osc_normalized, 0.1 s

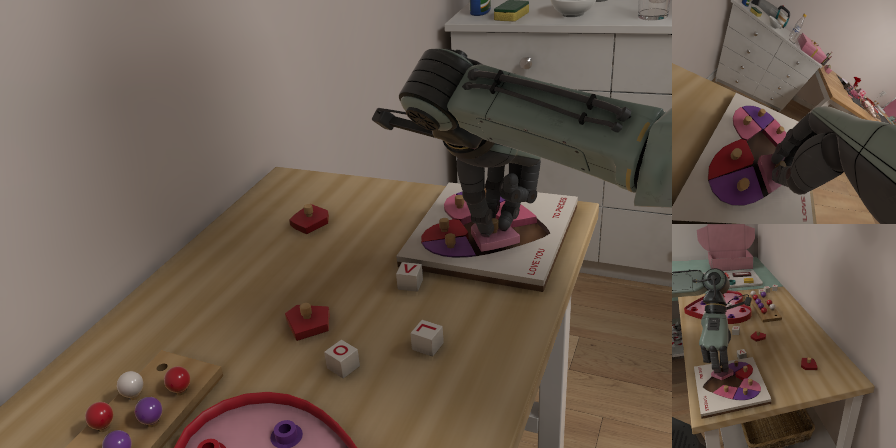R 407 -134 55, 0 0 -100, -7 -100 0, 3, tips 19 43 149, 31 64 150, 8 66 150, -14 50 70. Base. Camera -21 588 561, 61 -61 -51, -75 -65 -13

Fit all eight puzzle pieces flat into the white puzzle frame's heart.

[0.000, 0.000, -0.014, 0.000, 0.000, 0.000, 1.00, 0.000, 0.000, 0.000, 0.000, 0.000, 0.000, 0.000, 0.000, 0.000, 0.000, 0.000, 0.000, 0.000, 0.000, 0.000]
